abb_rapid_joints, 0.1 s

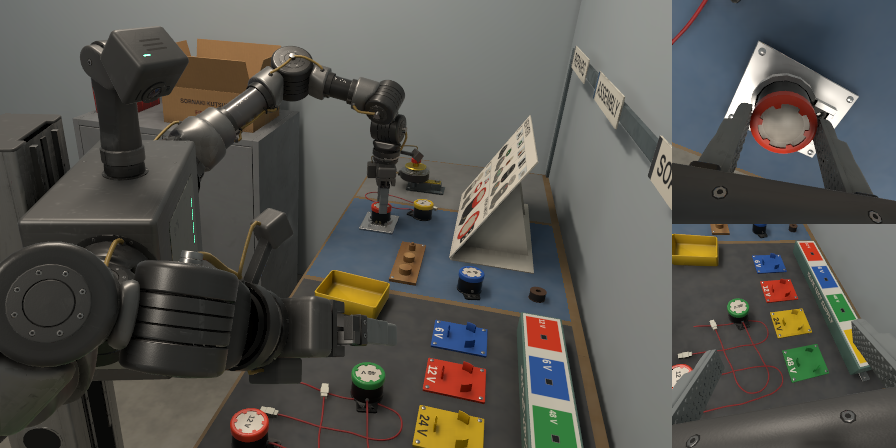R joints 73 105 -24 130 -57 41 -98, 349 -393 289, 58 61 -54, 81 -45 37, 110. L joints 126 44 -139 82 -72 28 -63, 555 477 54, 0 0 -100, -8 -100 0, 53. Torso joints 594. Base. Camera 301 -847 633, 9 90 -43, 100 -8 4
T_ROB_R: MoveAbsJ [73.4,104.9,-24.2,130.4,-56.5,40.9,-98.3], vmax, fine, tool0;
T_ROB_R: g_MoveTo 110.0;
T_ROB_L: MoveAbsJ [126.2,44.0,-138.8,81.6,-71.9,27.9,-63.4], vmax, fine, tool0;
T_ROB_L: g_MoveTo 53.4;
Set_torso [594.0];
Set_base [0.0,0.0,0.0];

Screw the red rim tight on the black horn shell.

T_ROB_R: MoveAbsJ [73.6,105.0,-24.6,130.5,-56.3,40.8,-98.3], vmax, fine, tool0;
T_ROB_L: MoveAbsJ [126.7,43.8,-140.2,82.1,-70.7,28.5,-93.9], vmax, fine, tool0;
T_ROB_L: g_MoveTo 49.5;
Set_torso [594.9];
Set_base [0.1,0.0,0.0];
